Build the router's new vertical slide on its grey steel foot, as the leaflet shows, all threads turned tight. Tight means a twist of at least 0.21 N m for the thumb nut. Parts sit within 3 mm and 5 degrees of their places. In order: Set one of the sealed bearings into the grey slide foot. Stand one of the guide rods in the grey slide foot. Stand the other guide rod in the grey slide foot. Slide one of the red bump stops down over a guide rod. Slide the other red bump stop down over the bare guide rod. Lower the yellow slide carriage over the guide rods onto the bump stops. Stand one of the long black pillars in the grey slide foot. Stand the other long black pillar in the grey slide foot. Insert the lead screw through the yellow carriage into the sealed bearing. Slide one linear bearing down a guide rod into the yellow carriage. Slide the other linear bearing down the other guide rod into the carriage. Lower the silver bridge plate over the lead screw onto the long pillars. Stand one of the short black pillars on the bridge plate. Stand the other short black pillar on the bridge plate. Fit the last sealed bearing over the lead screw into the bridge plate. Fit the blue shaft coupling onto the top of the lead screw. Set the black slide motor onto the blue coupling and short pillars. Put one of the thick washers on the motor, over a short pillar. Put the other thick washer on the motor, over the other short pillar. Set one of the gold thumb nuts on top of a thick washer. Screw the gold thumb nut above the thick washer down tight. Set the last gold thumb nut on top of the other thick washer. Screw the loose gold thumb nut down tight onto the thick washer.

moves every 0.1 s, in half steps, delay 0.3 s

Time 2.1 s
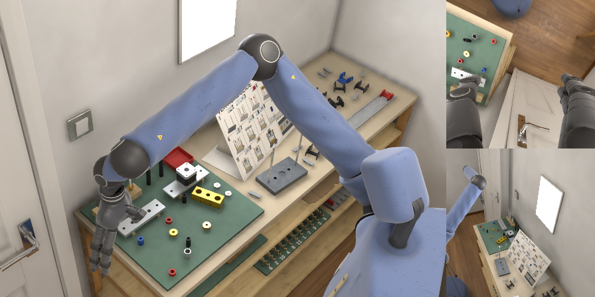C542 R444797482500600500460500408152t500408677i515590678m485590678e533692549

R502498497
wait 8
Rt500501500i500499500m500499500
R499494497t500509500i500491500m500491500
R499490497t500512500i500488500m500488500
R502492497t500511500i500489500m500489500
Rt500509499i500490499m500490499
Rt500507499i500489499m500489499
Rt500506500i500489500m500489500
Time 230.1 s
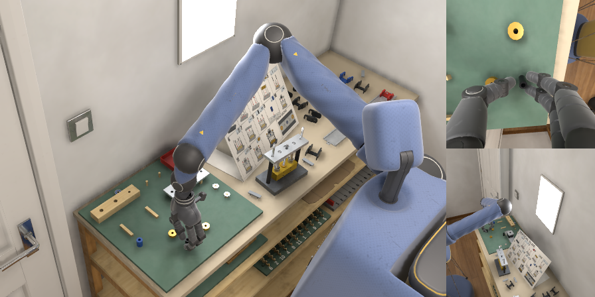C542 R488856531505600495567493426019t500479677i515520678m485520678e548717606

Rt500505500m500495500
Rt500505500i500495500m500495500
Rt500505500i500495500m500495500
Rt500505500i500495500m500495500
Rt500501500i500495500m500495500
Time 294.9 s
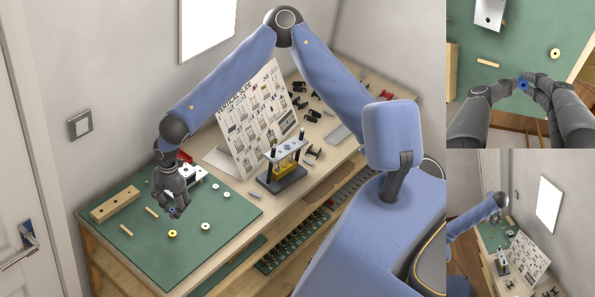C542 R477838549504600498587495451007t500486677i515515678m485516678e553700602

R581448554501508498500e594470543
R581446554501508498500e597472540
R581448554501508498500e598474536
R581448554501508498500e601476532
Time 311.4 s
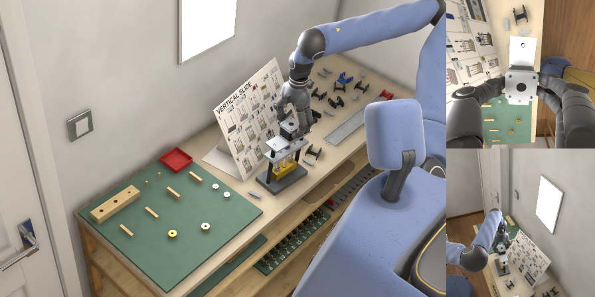C542 R572804615501600499566498425050t500464676i515537678m485537678e677695631

hold
R499492496
hold
R499498498t500518494i500480496m500480496
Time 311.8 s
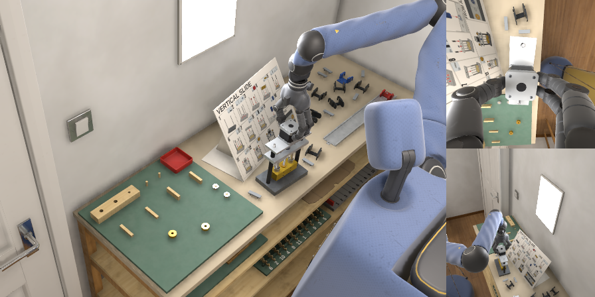C542 R572806615501600499566498425050t500464676i515537678m485537678e677696632

Rt500506502i500497502m500497502
Rt500477507i500521505m500519505
Rt500452503i500544503m500538504
Rt500448497i500548498m500544499
R501498496i500534495m500533496
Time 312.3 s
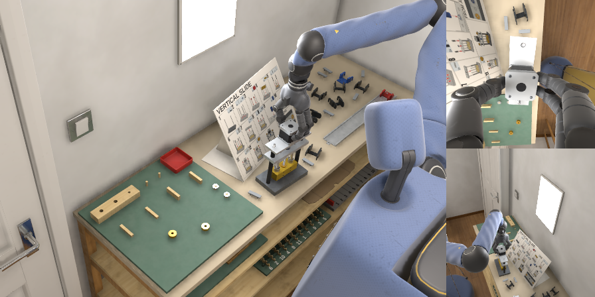C542 R572806614501600499566498425051t500463677i515537679m485537679e676696632

Rt500485495i500517495m500520495
Rt500498499m500512497
Rt500498499
Rt500499500m500503499
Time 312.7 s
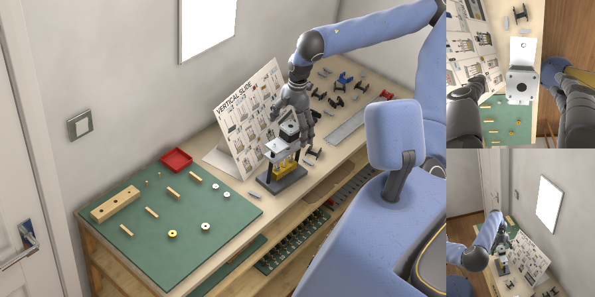C542 R572806615501600499566498425145t500414678i515583680m485579681e676696632

Rt500497499
R499488496t500508500i500493500m500493500
R499464496t500512500i500488500m500488500
R488448491500504500500t500511500i500488500m500489500e498474485
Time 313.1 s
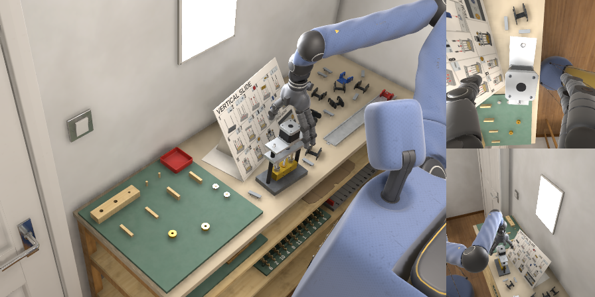C542 R572806615501600499566498425152t500410677i515590678m485591678e676696632

R461452475500512500500t500509499i500489499m500489499
R436478461501520498500t500507500i500489500m500489500
R422524457501522498500t500506500i500488500m500489500
R422558457498520499500t500506500i500488500m500488500e408506520
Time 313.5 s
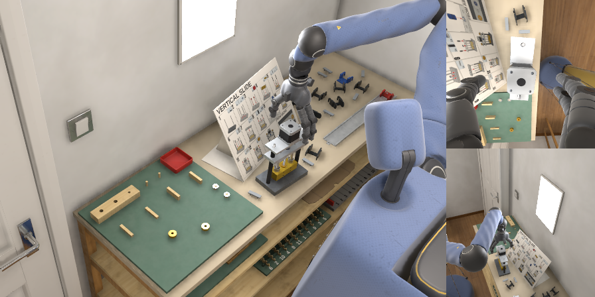C542 R571800614501600498565498424137t500420677i515579678m485580679e676693630

R428572459498520501500t500506500i500488500m500489500e410516520
R434574460499522502500t500507500i500488500m500489500e410524520
R432576460499520502500t500508500i500488500m500488500e408530522
R430576459499520502500t500509500i500488500m500488500e404534519
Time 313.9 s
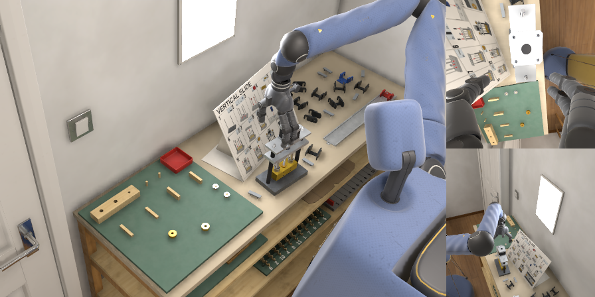C542 R556803606502600498553497416116t500428677i515566678m485567678e657688631

R430576459499520502500t500509500i500488495m500488498e405538517
R432576460499520502500t500509499i500488489m500488491e408544513
R435578463499520502500t500509500i500487483m500488486e410550512
R443582467499518502500t500509500i500489487m500488485e416556511
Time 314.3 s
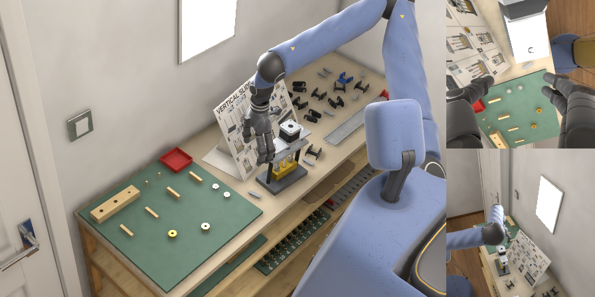C542 R541820598502600498540497408093t500437677i515551678m485553678e634692634

R450584470499514504500t500512493i500489492m500489489e425558510
R463578476499510502500t500512489i500490498m500490495
R479560486501506502500t500512485i500494499m500491498
R493540494t500512488i500495500m500495500
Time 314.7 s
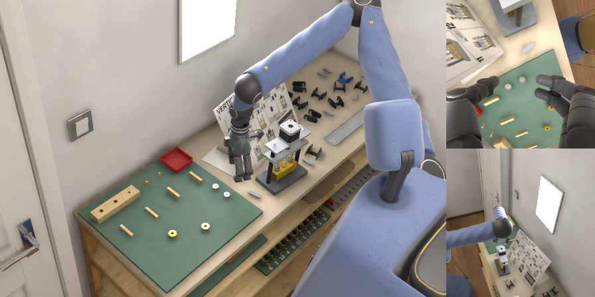C542 R527837590502600497526496404066t500447677i515535663m485536665e612701636

R501516498499502502500t500510492i500497500m500496500
Rt500508496
Rt500506499
Rt500505500
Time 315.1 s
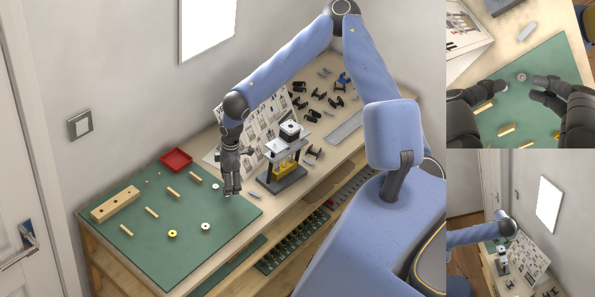C542 R522851587502600497521497402040t500464662i515526660m485526660e602710637

hold
Rt500501500
Rt500501499i500498499m500498499
Rt500501500i500499500m500499500
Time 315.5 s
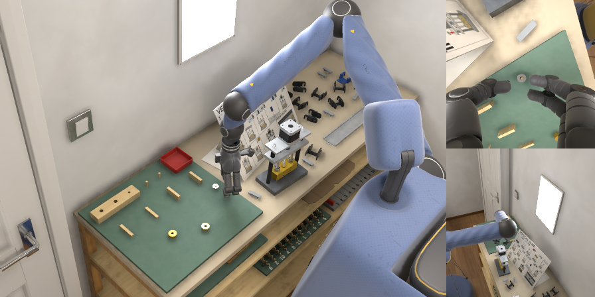C542 R522852587501600497521496402029t500472658i515524660m485524660e602711637

Ri500500499
Ri500501500m500501500
hold
R499504496
R498520493
R498534493502500501500
R500542494e484530506
R499540496e490526508
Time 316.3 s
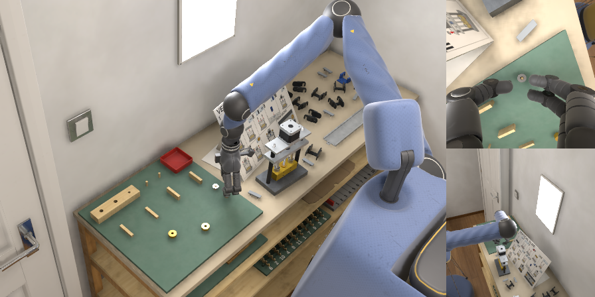C542 R522852587501600497521496402027t500475659i515523660m485524660e602711637

R499532498e492524506
R501520496e497518505
R501508496e501510504
Re501502502
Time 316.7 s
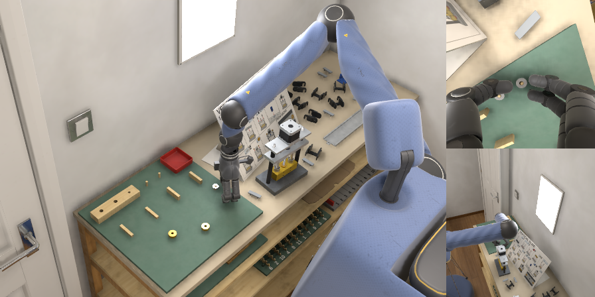C542 R521861586501600497521497402027t500475659i515523660m485524660e598717638

hold
hold
hold
Rt500505500i500495500m500496500
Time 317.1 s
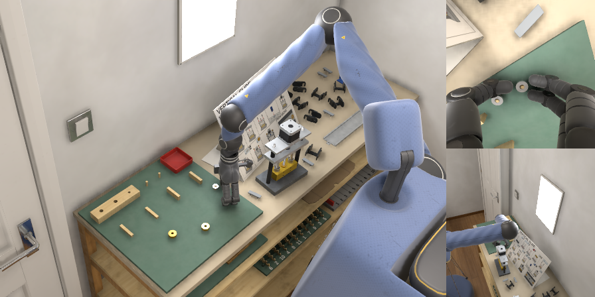C542 R521864586501600497521497402026t500475658i515523660m485524660e597718638

hold
Rm500496500
Rt500503500i500495500m500496500
Ri500496500m500496500
Rt500502500i500495500m500496500
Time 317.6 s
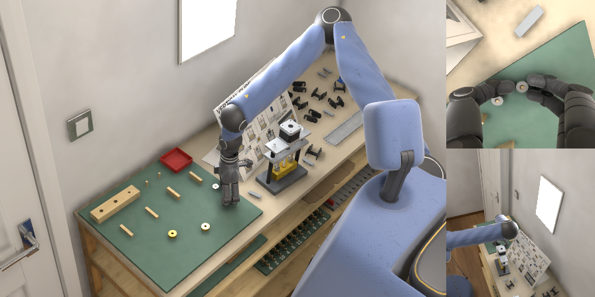C542 R521864586501600497521497402019t500479658i515520660m485521660e597718638

Rt500503500i500495500m500496500
Rt500503500i500500501m500496500
R501498498t500499500i500500499m500500499
Rt500500499i500499499m500499499
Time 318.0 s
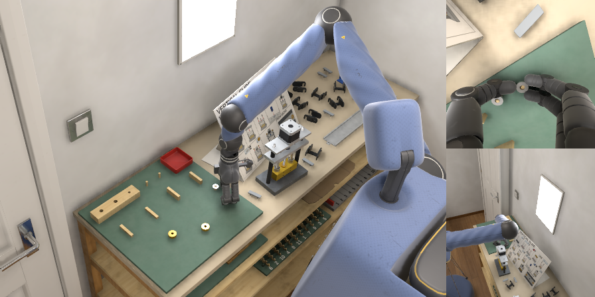C542 R521864586501600497521497402013t500481658i515515660m485517660e597718638

Rm500500499
Rt500502500m500499500
hold
Ri500498500
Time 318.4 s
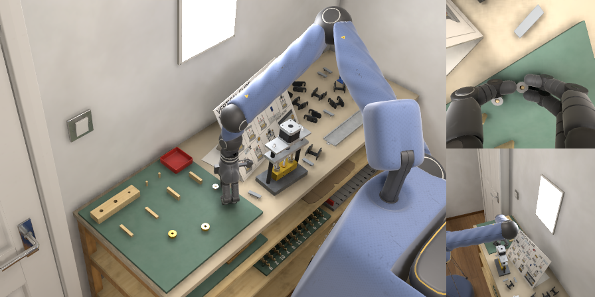C542 R521864586501600497521497402012t500481658i515515660m485516659e597718638

Rt500501500
R501490496
R501466498i500498499
R506438500500498500500
R517414505500492500500e549448496
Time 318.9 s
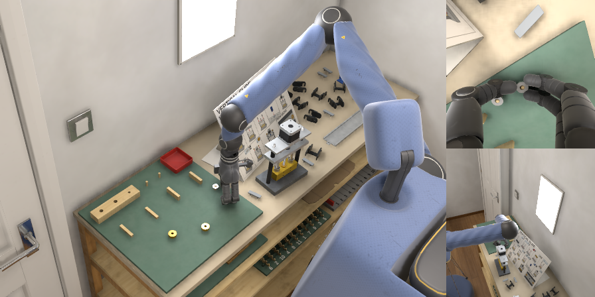C542 R521864586501600497521497402011t500482658i515514660m485516660e597718638

R530400510500488500500e566438494
R542398515500484500500t500502499i500498499m500498499e578436493
R549402519501480498500m500497499
R556406523501478498500
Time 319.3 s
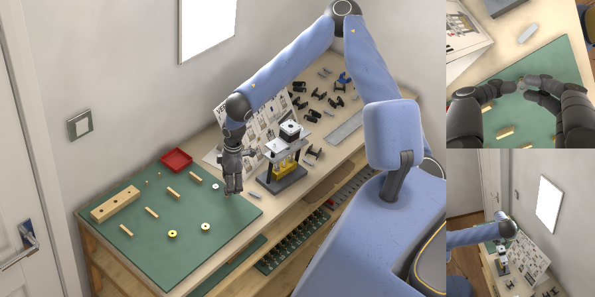C542 R524850587501600497525497403011t500482658i515514660m485516660e603711637

R559410526501476498500
R563412527501476498500e598460490
R565412527499476496500e597462486
R567414528499474496500e599468484
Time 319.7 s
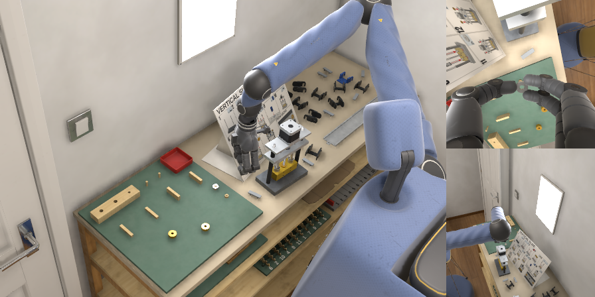C542 R535829592500600498539498408010t500482658i515514660m485515660e622698636

R567430528501472498500e594480487
R567462528501472498500e584498495
R558496523501478496500
R531522514501488496500
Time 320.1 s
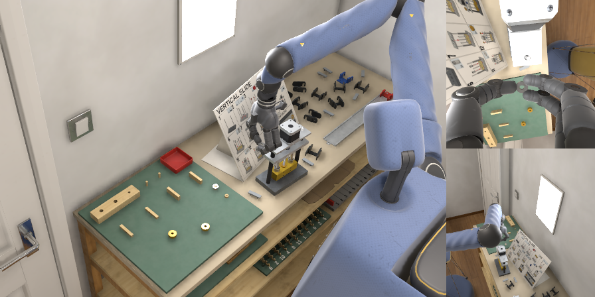C542 R549811599501600497555497417010t500482658i515514660m485515660e644690633

R509528504m500499500
hold
R500502494
hold
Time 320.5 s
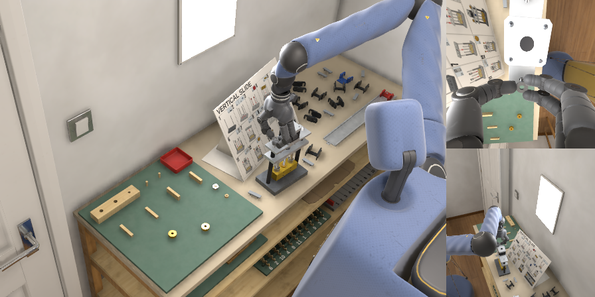C542 R559811603502600498566497425010t500482658i515514660m485515660e657691633

hold
R501500498
R501504498
R499508496
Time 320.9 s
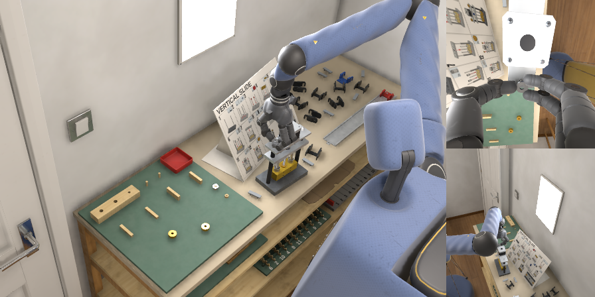C542 R559813603503600498566496425010t500482658i515514660m485515660e656692633

R499508496
R501508496
R501508496
R501508496
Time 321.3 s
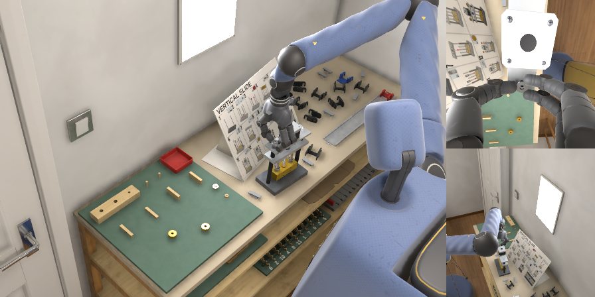C542 R559814603503600498566496425010t500482658i515514660m485515660e655692634

R499508496
R499506496
hold
R501498496
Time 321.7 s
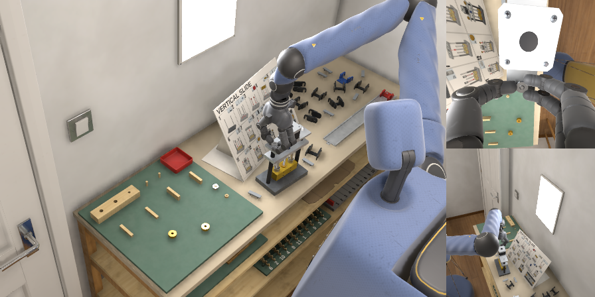C542 R559817603503600498566496425010t500482658i515514660m485515660e655694635

hold
R501498498
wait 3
Rt500501500
Ri500499500m500499500
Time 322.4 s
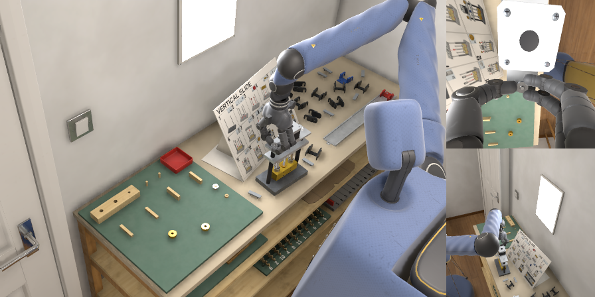C542 R559817603503600498566496425010t500482658i515514660m485515660e654694635

Rt500499500i500501500m500501500
Rt500497500i500503500m500503500
Rt500496500i500504500m500504500
Rt500495500i500504500m500505500
Ri500503500
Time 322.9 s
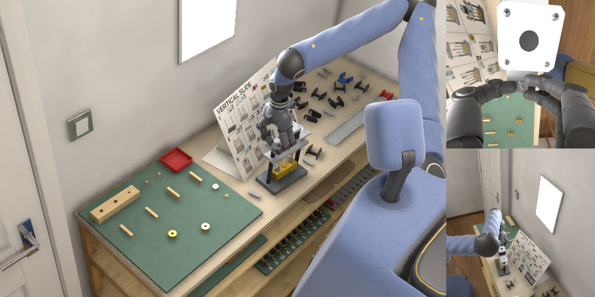C542 R559817603503600498566496425011t500482658i515515660m485516660e654694635

Rt500497500i500502500
Rt500498500m500501500
hold
hold
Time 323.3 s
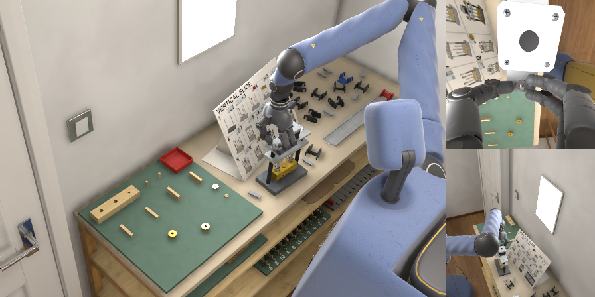C542 R559817603503600498566496425020t500477658i515519660m485521660e654694635

Rt500499501
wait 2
R501478496t500497501i500504500m500503500
R497456497
R485436494500504500500t500499501
R468428490500512500500t500501500e492466482
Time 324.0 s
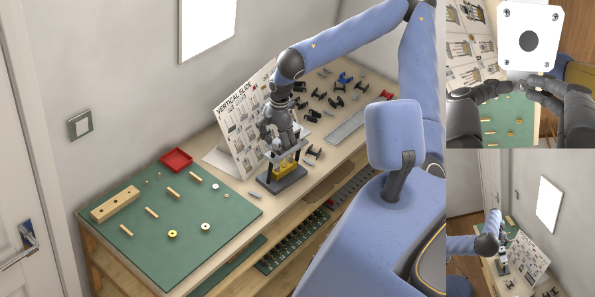C542 R559817603503600498566496425022t500476658i515519660m485521660e654694635

R439450486500522500500e456468485
R415478484500530500500e425482493
R403506483500536500500e409498501
R403522483499536502500e408510505
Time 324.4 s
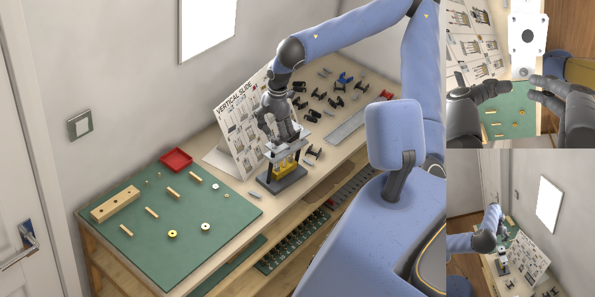C542 R554804602502600498561497421027t500474659i515523660m485524660e655688632

R407530482499534502500e410518506
R412538481499534502500e412524506
R418550483501532502500
R425560485501528502500
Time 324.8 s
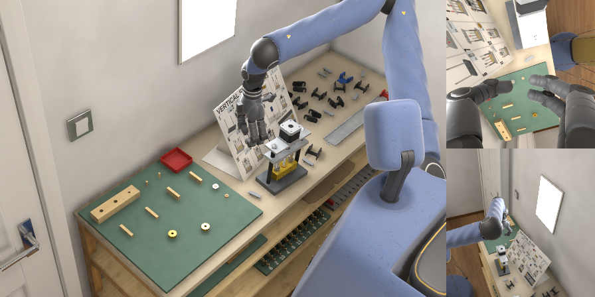C542 R533806599502600497539496408026t500475659i515523660m485524660e635686630

R439576486499522504500
R457588491499516504500e444558517
R479596494501510502500e456558518
R493596496501504502500e468560521
